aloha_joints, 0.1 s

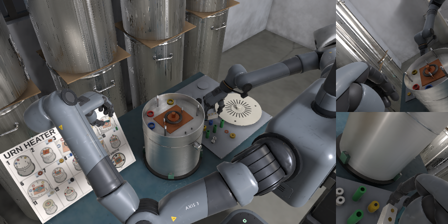R joints 38 73 -63 124 69 -39 -4, 482 -138 79, -1 0 -100, 46 89 -1, 30, tips 16 14 123, 26 76 125, 6 45 64, -13 42 57. L joints 26 63 17 92 115 -99 -47, 523 367 373, 10 -33 -94, -26 90 -35, 20, tips 17 -29 123, 25 -65 125, 6 -65 124, -14 -66 121. Torso joints 619. Base. Camera -51 624 991, 52 -48 -70, -67 -74 0
[0.461, 1.094, 0.297, 1.606, 2.010, -1.736, -0.816, 0.21, 0.017, -0.029, 0.123, 0.025, -0.065, 0.125, 0.006, -0.065, 0.124, -0.014, -0.066, 0.121, 0.672, 1.267, -1.091, 2.156, 1.211, -0.680, -0.069, 0.31, 0.016, 0.014, 0.123, 0.026, 0.076, 0.125, 0.006, 0.045, 0.064, -0.013, 0.042, 0.057, 0.619, 0.000, 0.000, 0.000]

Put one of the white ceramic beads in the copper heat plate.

[0.462, 1.094, 0.296, 1.605, 2.010, -1.737, -0.817, 0.21, 0.017, -0.028, 0.124, 0.025, -0.065, 0.125, 0.006, -0.065, 0.124, -0.015, -0.065, 0.121, 0.742, 1.223, -1.074, 1.987, 1.404, -0.707, -0.258, 0.16, 0.021, 0.036, 0.120, 0.024, 0.054, 0.120, 0.006, 0.045, 0.063, -0.013, 0.043, 0.057, 0.619, 0.000, 0.000, 0.000]
